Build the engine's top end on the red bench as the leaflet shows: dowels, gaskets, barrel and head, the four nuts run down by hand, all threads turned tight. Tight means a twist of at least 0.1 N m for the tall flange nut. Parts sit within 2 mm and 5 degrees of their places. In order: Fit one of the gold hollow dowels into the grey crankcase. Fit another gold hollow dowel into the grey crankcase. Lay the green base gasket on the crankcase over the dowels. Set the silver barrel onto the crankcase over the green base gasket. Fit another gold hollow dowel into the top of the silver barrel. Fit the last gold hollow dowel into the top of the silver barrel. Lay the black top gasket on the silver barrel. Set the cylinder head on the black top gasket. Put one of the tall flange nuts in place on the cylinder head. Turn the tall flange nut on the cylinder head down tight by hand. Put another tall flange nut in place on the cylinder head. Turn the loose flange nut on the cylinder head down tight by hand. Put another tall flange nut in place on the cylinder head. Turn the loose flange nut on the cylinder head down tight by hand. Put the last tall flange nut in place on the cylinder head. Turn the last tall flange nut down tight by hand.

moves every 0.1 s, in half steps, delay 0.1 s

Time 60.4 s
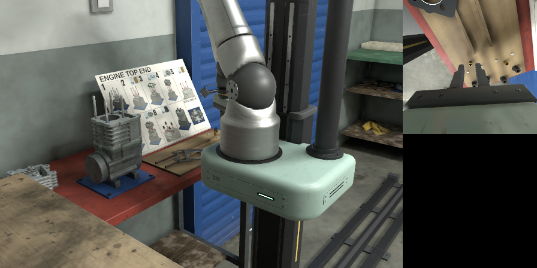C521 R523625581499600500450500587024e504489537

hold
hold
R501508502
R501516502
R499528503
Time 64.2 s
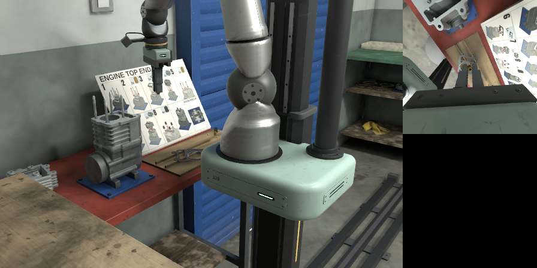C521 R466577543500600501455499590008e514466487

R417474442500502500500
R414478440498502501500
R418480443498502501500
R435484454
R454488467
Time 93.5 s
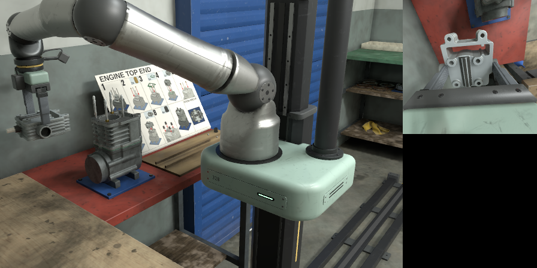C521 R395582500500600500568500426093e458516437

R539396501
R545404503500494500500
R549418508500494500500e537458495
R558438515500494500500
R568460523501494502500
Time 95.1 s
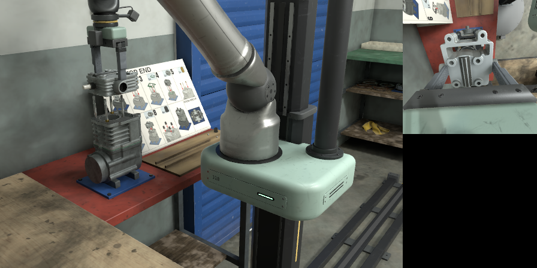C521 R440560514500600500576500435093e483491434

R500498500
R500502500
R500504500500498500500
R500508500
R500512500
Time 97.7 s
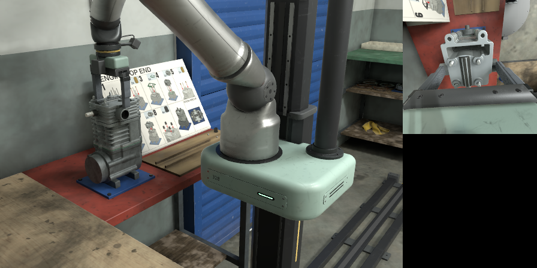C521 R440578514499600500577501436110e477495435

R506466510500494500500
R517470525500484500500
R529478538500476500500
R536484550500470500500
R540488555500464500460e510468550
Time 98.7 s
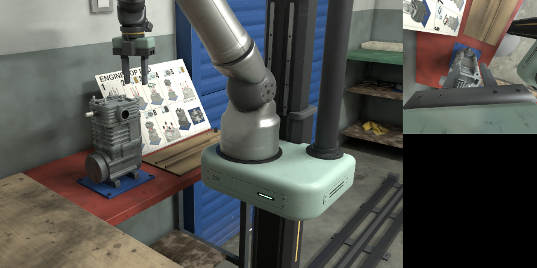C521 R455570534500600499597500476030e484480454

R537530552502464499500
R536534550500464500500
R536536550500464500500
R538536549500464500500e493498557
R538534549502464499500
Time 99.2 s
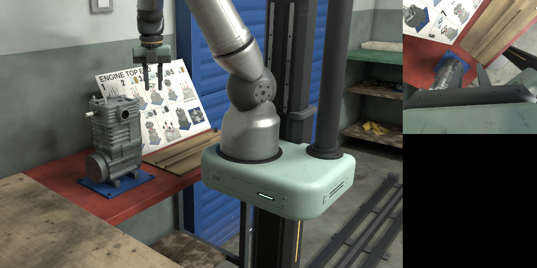C521 R466578548500600499599500511028e486476472

R536534550502464499500
R536536550500462500500
R536536550500462500500
R536536550500464500500
R538534549500464500500
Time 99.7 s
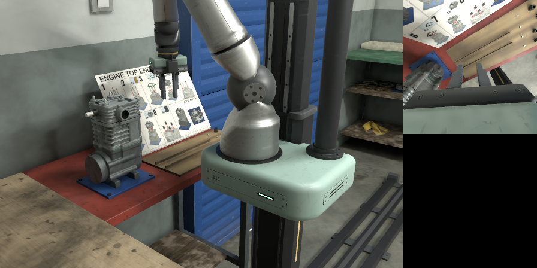C521 R476588562500600500589500545028e484477489

R536534550503464501500
R536536550501464502500
R536536550500464500500
R536536550502464499500
R537534547502464499500e499524559
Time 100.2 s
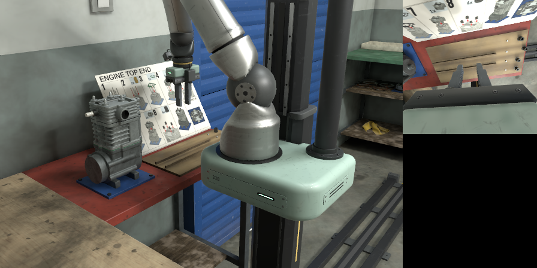C521 R487598576500600499568500573028e484482507

R538534549500462500500
R536536550500462500500
R537536552500464500500
R536536550500464500500
R538536549501464502500
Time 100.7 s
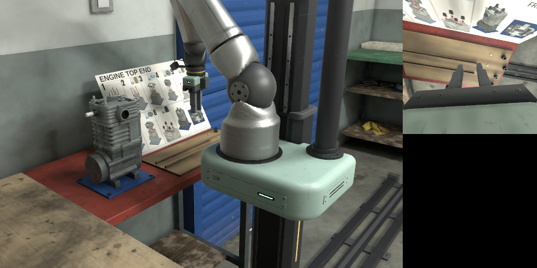C521 R497608589500600500539500592028e486488524

R538534549503464501500
R536534550502464499500
R536536550500464500500
R536536550500464500500
R535534548500464500500
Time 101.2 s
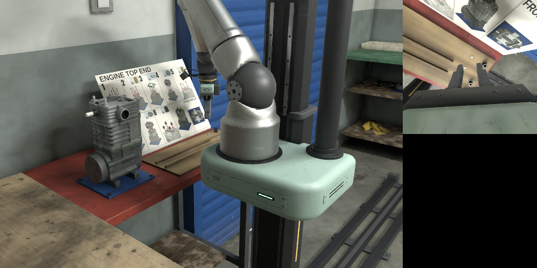C521 R508618603500600500504500600028e493497540

R529528538502472499500
R520520526503480501500e512520523
R510508513e505512511
R502502504500498500500e502504504
R500498500
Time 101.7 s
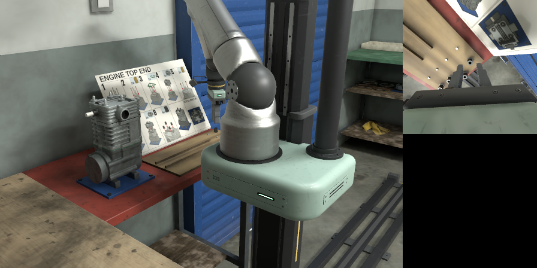C521 R514625612500600500481500598028e498503549

hold
R500502500
R500508500
R500516500500498500500
R500528500
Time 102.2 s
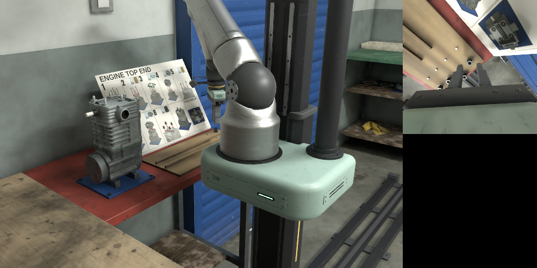C521 R514626612500600500481500598028e498504549

R500536500500498500500
R500532500
R499522498
R499512498
hold
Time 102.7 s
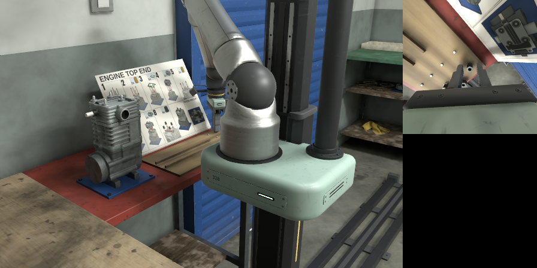C521 R514634612500600500480500598028e498508553

hold
R500500500500500500472
hold
hold
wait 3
R500492500
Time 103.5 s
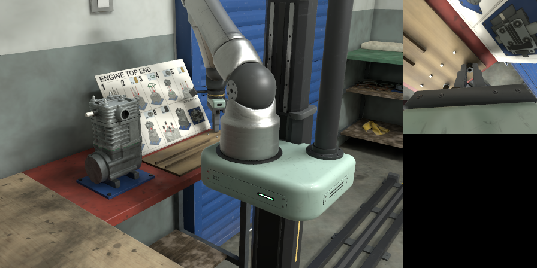C521 R514634612500600500480500598012e498508553

R500484500
R497474497500498500500
R494466492500494500500
R484460476500486500500
R471456458500476500500
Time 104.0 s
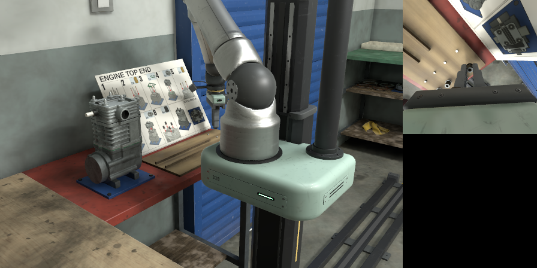C521 R514628611500600500478500598012e498504550

R462454445500470500500
R457452440499466498500
R456452436497464499500
R458452435498464501500e497452436
R458452437500464500500
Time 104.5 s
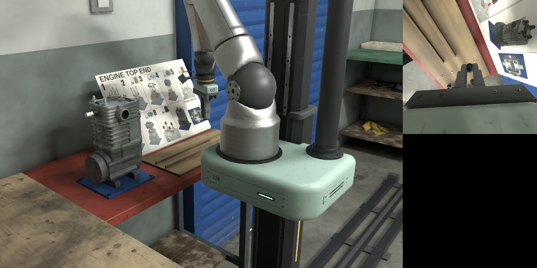C521 R504617598500600500454500589012e497490535

R456452436500464500500
R456452436498466501500
R458452435498466501500
R458452435500464500500
R456452436500464500500
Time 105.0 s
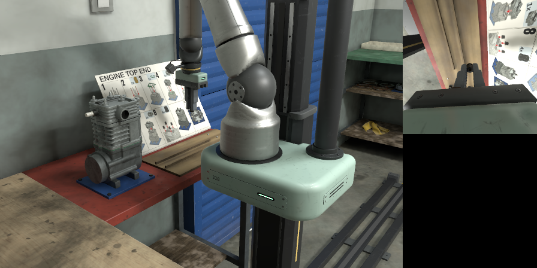C521 R491602579500600500425500566012e500478517

R457452438499464498500
R457452438499464498500
R458452435498466501500
R458452435498466501500
R457452438500464500500
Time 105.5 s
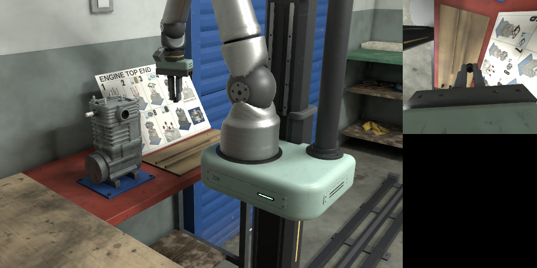C521 R479589561500600500407500536012e508469500

R456452436500464500500
R456452436498466501500
R456454436498466501500
R456458436500464500500
R455462434500464500500
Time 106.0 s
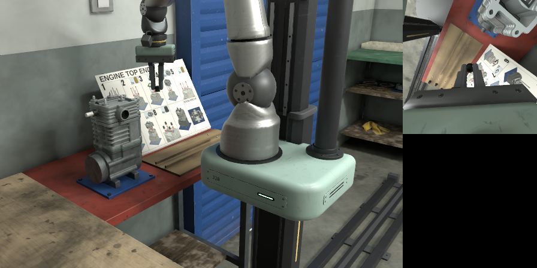C521 R466575543500600500400500503012e519466489

R454472432498464501500
R451482429498464501500
R450490428500466500500
R453496429500466500500
R461500443498472501500
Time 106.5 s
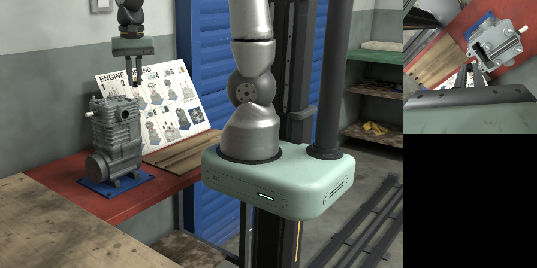C521 R453568524500600500405500469012e522465485

R472500460498482501500
R485500480500490500500
R495500493
hold
hold
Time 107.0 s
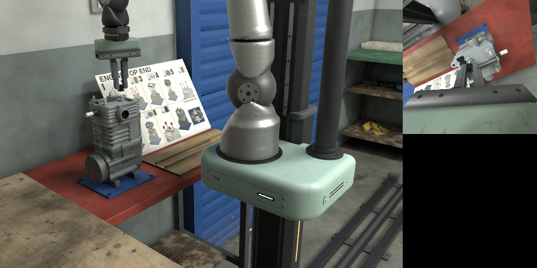C521 R447568515500600500411500454012e519465484

R500502500
R500504500
R500506500
R500508500
R500512500
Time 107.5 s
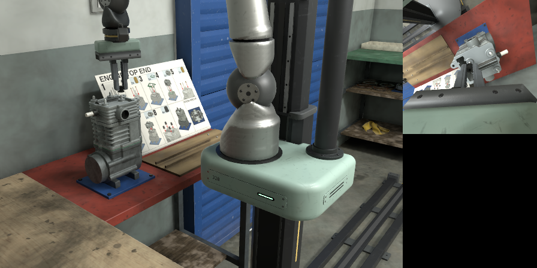C521 R447569515500600500411500454012e519465484

R500514500
R500514500
R500512500
R500510500
R500506500
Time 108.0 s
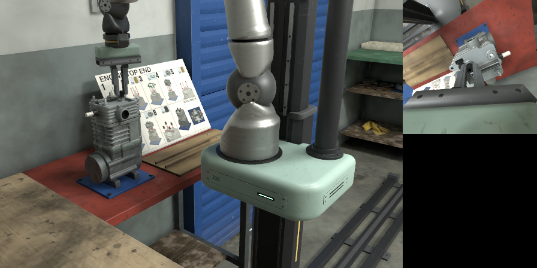C521 R447573515500600500411500454012e517466484

hold
hold
R500502500500546500500
R500502500500590500500
R500502500500604500500
R501502502500606500500
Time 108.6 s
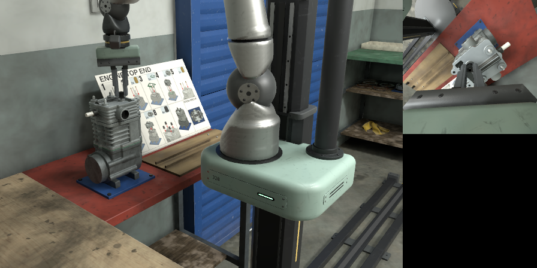C521 R447573515500600500401500485012e517466484

R501502502500608500500
R501502502500608500500
R501502502500608500500
R503502501500606500500
R502502499500606500500
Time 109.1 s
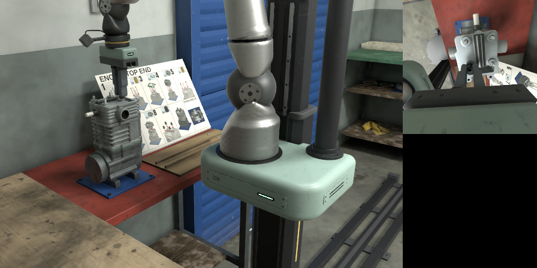C521 R446573515500600500435500576012e516466484

R502502499499608498500
R502502499499608498500
R502502499500606500500
R502502499500606500500
R502502499500608500500
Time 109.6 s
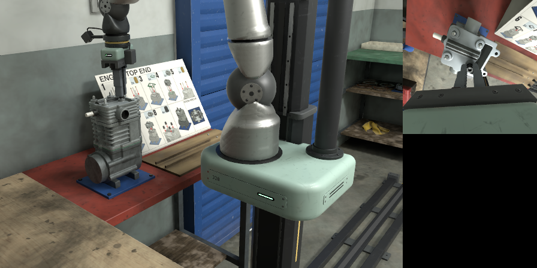C521 R446573515500600500530500595012e516466484

R502502499500606500500
R502502499500606500500
R502502499500608500500
R502502499498606501500
R502502499498606501500
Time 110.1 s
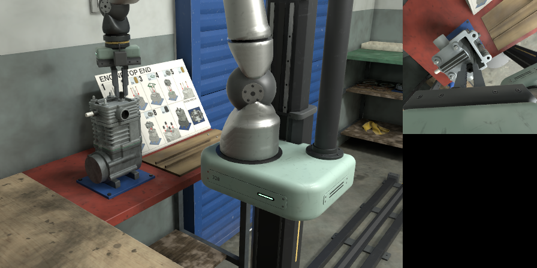C521 R447573515500600500597500525012e516466483

R501502497499606498500
R501502497499606498500
R499502498500606500500
R499502498500606500500
R500502500500606500500
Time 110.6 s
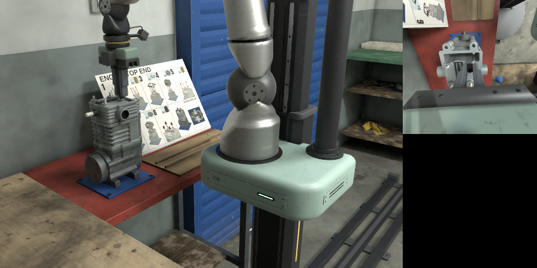C521 R447573515500600500572500431012e516466483

R500502500500606500500
R500502500500598500510
R500502500500560500508
R500502500500522500500
R500500500
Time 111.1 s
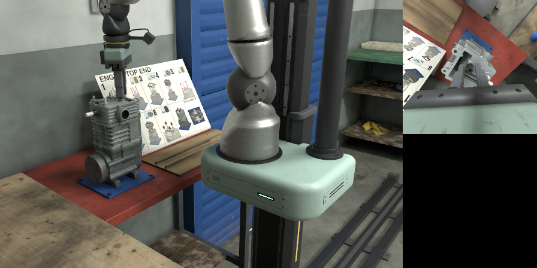C521 R447574515500600500495500400021e516466483

hold
hold
R500500500500454500500
R500500500500410500500
R500500500500396500500
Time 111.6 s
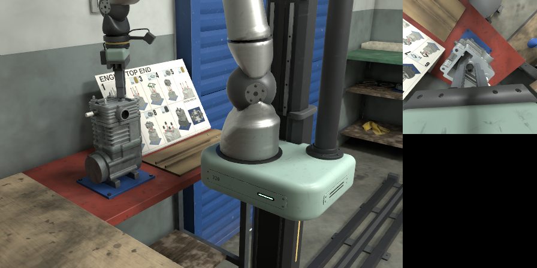C521 R447574515500600500516500401020e516466483

R500500500500394500500
R500500500500394500500
R500500500500396500500
R500500500498396501500
R500498500498394501500
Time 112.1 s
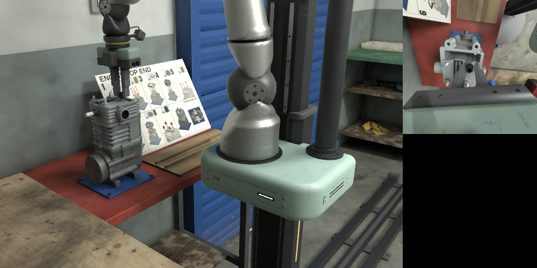C521 R447574515500600500592500461020e516466483

R498498501500394500500
R500500500500396500500
R500502500500396500500
R500500500500394500500
R500500500500394500500
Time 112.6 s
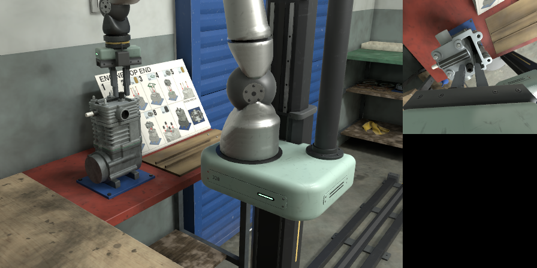C521 R447573515500600500582500557020e516466483

R500500500500396500500
R500500500500396500500
R500500500500394500500
R500500500500394500500
R500500500500396500500
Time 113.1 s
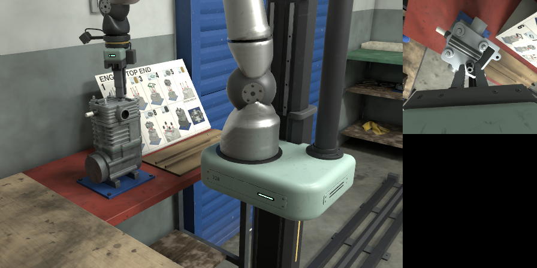C521 R447573515500600500496500600020e516466484

R500500500500396500500
R500500500500394500500
R500500500500394500500
R500500500500394500500
R500500500500396500500
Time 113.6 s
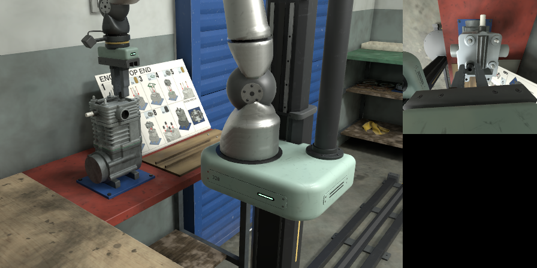C521 R447573515500600500413500550020e516466484

R500498500500396500500
R500498500500394500500
R500500500500402500500
R500500500500440500500
R500500500500478500500
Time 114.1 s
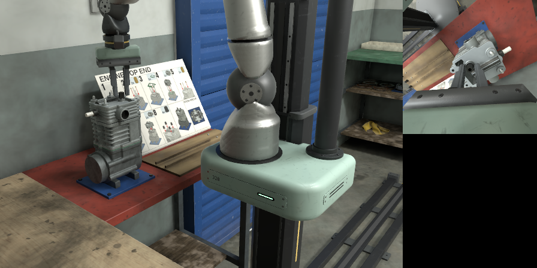C521 R447573515501600500408501460020e516466484

hold
R500500500498500501480
hold
R500500500500502500500
hold
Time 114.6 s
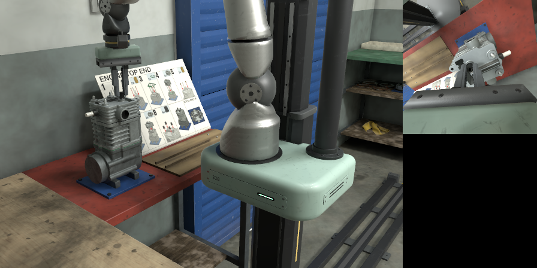C521 R447573515500600499410500456012e516466484

R500500500500508500500
R500500500500544500500
R500500500500584500500
R500500500500602500500
R500500500500606500500
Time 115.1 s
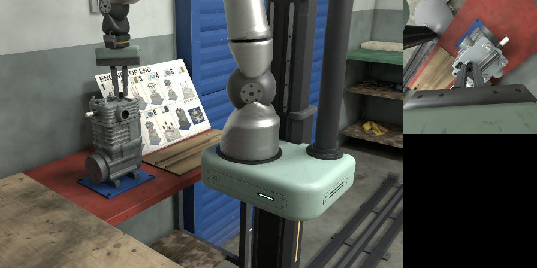C521 R447573515500600500400500498012e516466484

R500500500500606500500
R500500500500604500500
R500500500500604500500
R500500500499606498500
R500500500499606498500
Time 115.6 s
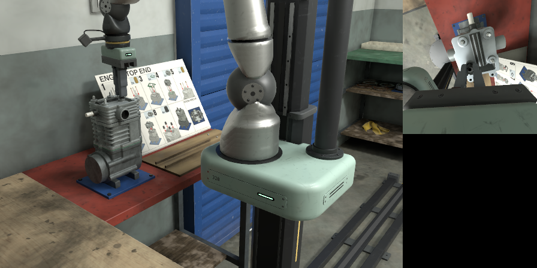C521 R447573515500600500437500577012e516466484

R500500500500606500500
R500500500500604500500
R500500500500604500500e500500506
R500500500500606500500
R500500500500606500500
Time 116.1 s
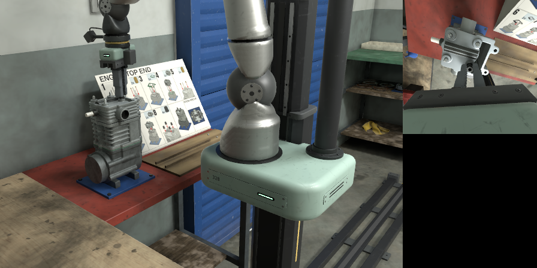C521 R447573515500600500541500591012e516466484

R500500500500604500500
R500500500500604500500
R500500500500606500500
R500500500500606500500
R500500500500606500500
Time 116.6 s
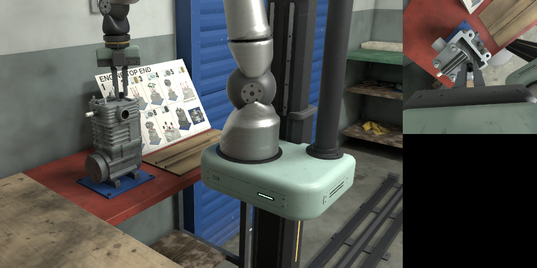C521 R447573515500600500599500514012e516466484

R500500500500606500500
R500500500500606500500
R500500500500606500500
R500500500500604500500
R500500500500604500500
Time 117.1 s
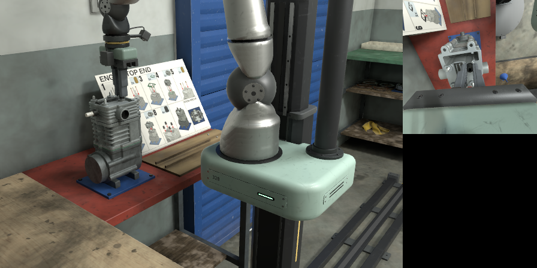C521 R447573515500600500565500424012e516466483

R500500500500606500500
R500500500500598500510
R500500500500560500508
R500500500500520500500
R500500500500504500500
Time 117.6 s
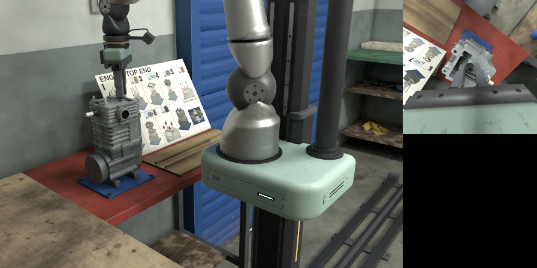C521 R447573515500600500493500400020e516466483

hold
hold
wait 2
R500500500500454500500
R500500500500410500500
R500500500500396500500
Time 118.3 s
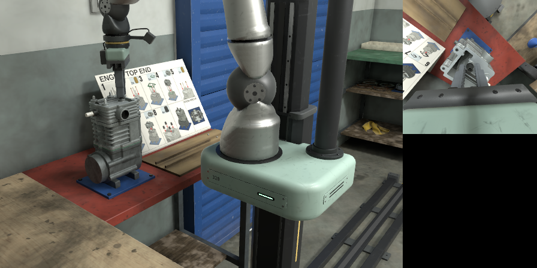C521 R447573515500600500517500401020e516466483

R500500500500396500500
R500500500500396500500
R500500500500394500500
R500500500500394500500
R500500500500394500500
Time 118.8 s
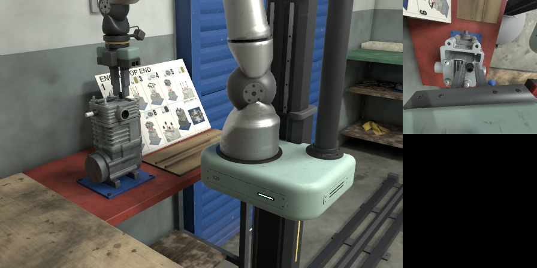C521 R447573515500600500592500461020e516466483

R500500500500396500500
R500500500500396500500
R500500500500394500500
R500500500500394500500
R500500500500394500500
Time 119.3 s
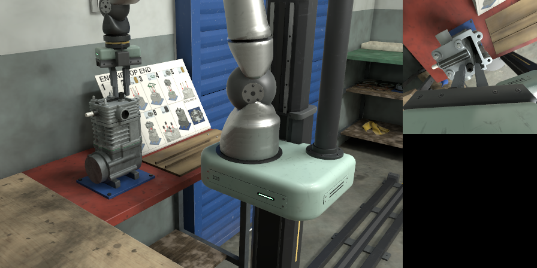C521 R447573515500600500582500557020e516466483

R500500500499396498500
R500500500499396498500
R500500500500394500500
R500500500500394500500
R500500500500396500500
